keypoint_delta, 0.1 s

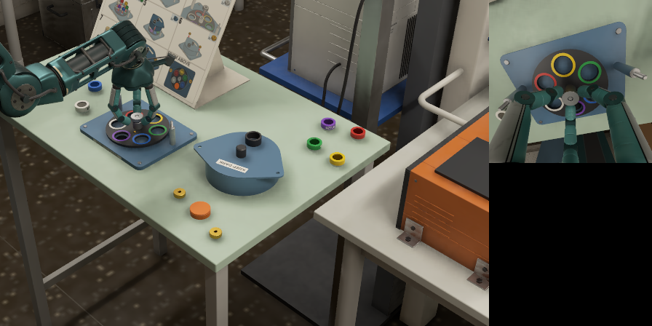R -232 1048 1525, 0 100 -1, 3 -1 -100, 28, tips 0 -22 152, 19 11 153, -20 12 152. Base. Camera 1979, 1 61 79, 100 -1 0

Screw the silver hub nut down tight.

R501500499494500481504501523t500505500i497498500m508495500 B500500500
